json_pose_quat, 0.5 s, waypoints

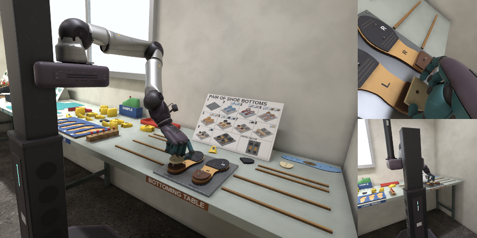R 244 -383 60, 7 1 -100, 6 -100 -1, 30, tips 16 16 108, 16 78 109, 7 45 63, -10 43 56, -22 42 50. Base. Camera -328 -803 378, 78 59 -23, 61 -79 7
{"arm": {"position": [0.244, -0.383, 0.060], "rotation": [0.005, -0.999, -0.030, -0.033], "gripper": 0.030, "thumb": [0.016, 0.016, 0.108], "index": [0.016, 0.078, 0.109], "middle": [0.007, 0.045, 0.063], "ring": [-0.010, 0.043, 0.056], "little": [-0.022, 0.042, 0.050]}, "base": [0.000, 0.000, 0.000]}

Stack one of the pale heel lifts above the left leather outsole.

{"arm": {"position": [0.244, -0.382, 0.058], "rotation": [0.004, -0.999, -0.029, -0.032], "gripper": 0.015, "thumb": [0.016, 0.021, 0.107], "index": [0.016, 0.072, 0.107], "little": [-0.021, 0.041, 0.051]}}
